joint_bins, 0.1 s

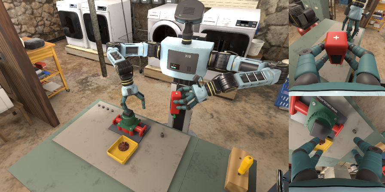R joints 103 43 -94 93 -75 77 108, 530 -127 194, 11 28 -95, -53 83 18, 81, tips 19 -49 131, 19 48 131, -19 48 131, -19 -48 131. L joints 110 66 -102 114 -49 35 -126, 510 91 297, 36 -82 -44, -92 -40 -1, 35, tips 18 24 130, 19 -27 131, -19 -27 131, -19 24 131. Torso joints 726. Base. Camera 1096 223 766, -71 -36 -60, -44 90 -2

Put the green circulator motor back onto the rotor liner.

122 128 134 126 133 124 99 185 128 128 128 128 128 128 128 128 128 128 128 128 130 124 126 129 123 124 135 45 128 128 128 128 128 128 128 128 128 128 128 128 128 128 128 128
